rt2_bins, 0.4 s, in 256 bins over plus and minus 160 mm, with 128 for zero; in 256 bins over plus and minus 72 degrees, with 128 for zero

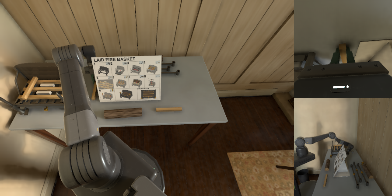R 590 -341 17, -34 37 -86, -74 -67 0, 19. Base. Camera -123 -58 809, 34 -43 -83, -78 -62 0

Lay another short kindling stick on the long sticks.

0 128 128 150 128 128 128 230 128 128 128
